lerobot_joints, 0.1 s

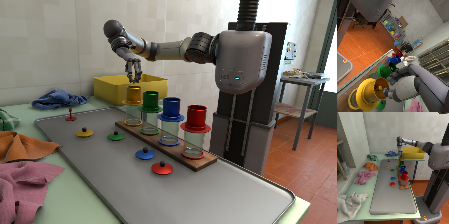R joints 127 104 68 118 -54 -86 -60, 331 -280 187, 2 9 -100, 19 98 10, 15, tips 13 26 104, 20 53 105, 6 54 105, -8 34 52. Torso joints 752. Base. Camera 910 288 327, -78 -55 -30, -59 81 6
{"j1.pos": 126.8, "j2.pos": 103.9, "j3.pos": 68.4, "j4.pos": 117.5, "j5.pos": -53.6, "j6.pos": -85.6, "j7.pos": -59.7, "grip.pos": 19, "thumb_x.pos": 12.7, "thumb_y.pos": 25.6, "thumb_z.pos": 104.4, "index_x.pos": 20.2, "index_y.pos": 53.1, "index_z.pos": 105.3, "middle_x.pos": 5.8, "middle_y.pos": 53.7, "middle_z.pos": 105.0, "ring_x.pos": -8.2, "ring_y.pos": 34.2, "ring_z.pos": 51.8, "t1.pos": 751.6, "forward.pos": 0.0, "left.pos": 0.0, "turn_left.pos": 0.0}

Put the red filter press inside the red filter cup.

{"j1.pos": 126.9, "j2.pos": 103.9, "j3.pos": 68.6, "j4.pos": 117.4, "j5.pos": -53.4, "j6.pos": -85.8, "j7.pos": -59.6, "grip.pos": 19, "thumb_x.pos": 12.8, "thumb_y.pos": 25.3, "thumb_z.pos": 104.5, "index_x.pos": 20.1, "index_y.pos": 53.0, "index_z.pos": 105.2, "middle_x.pos": 5.4, "middle_y.pos": 53.5, "middle_z.pos": 104.9, "ring_x.pos": -8.2, "ring_y.pos": 33.8, "ring_z.pos": 55.3, "t1.pos": 751.6, "forward.pos": -0.1, "left.pos": 0.1, "turn_left.pos": 0.0}
